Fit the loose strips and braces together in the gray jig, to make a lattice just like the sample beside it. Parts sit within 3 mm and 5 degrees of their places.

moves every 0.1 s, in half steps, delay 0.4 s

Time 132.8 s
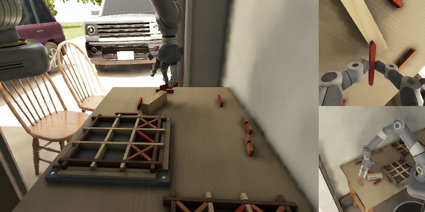C527 R507577458500600510455491589006t500484676i530615665m500514679r470608669e461438399

R433500396500488498500
R433500396502486500500
R435502395502486500500
R439508403500488500500
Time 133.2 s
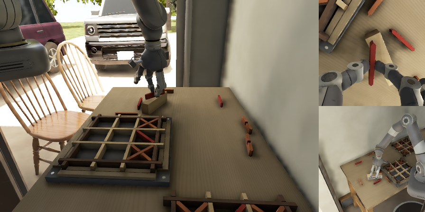C527 R492577434500599511447491584006t500484676i530615665m500514679r470608669e451428385

R446514417500490500500
R466522448
R485526477
R497518495
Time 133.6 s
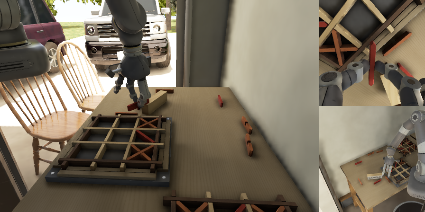C527 R478577414501599513439491579006t500484676i530615665m500514679r470608669e439422371

hold
hold
hold
R502506502
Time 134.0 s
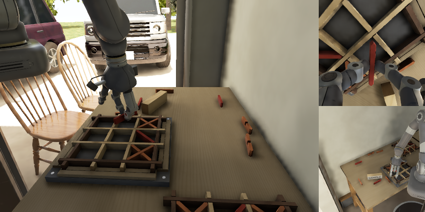C527 R468582398501599514434490575006t500484676i530615665m500514679r470608669e436423364

R500510502500498502500
R500510500
R500510498
R496508499
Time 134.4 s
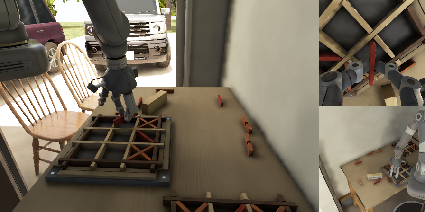C527 R468582398501599513435491575006t500484676i530615665m500514679r470608669e437423365

R495504497498500500500
R498502498495500503500
R500504500493500508500e511508504
R502504502494500509500
